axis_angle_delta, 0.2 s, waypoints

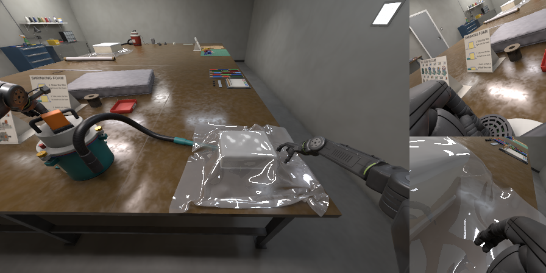R 630 -420 22, 1 28 -96, 100 0 1, 72, tips 13 -3 104, 20 81 105, 5 81 105, -9 34 56, -18 33 50. L 614 626 284, 33 0 -95, -54 -82 -18, 0, tips 18 -37 67, 14 -40 105, 5 -36 62, -8 -34 55, -19 -32 50. Base. Head 0 40. Camera 133 -5 576, 77 0 -64, 0 -100 0

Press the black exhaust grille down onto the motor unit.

right position: 0.2 0.2 -0.1; rotation: -0.72 0.69 0.03 0.2; gripper: 7.2; index: 0.0 0.0 0.0; middle: 0.0 0.0 0.0; ring: 0.0 0.0 -0.1; little: 0.0 0.0 -0.1
left position: 0.1 0.2 -2.0; rotation: -0.25 0.96 0.12 1.1; thumb: 0.0 0.0 0.1; index: -0.1 -0.2 0.0; middle: 0.0 0.0 0.0; ring: 0.0 0.0 0.1; little: 0.0 0.0 0.0
base: 0.0 0.0 0.0
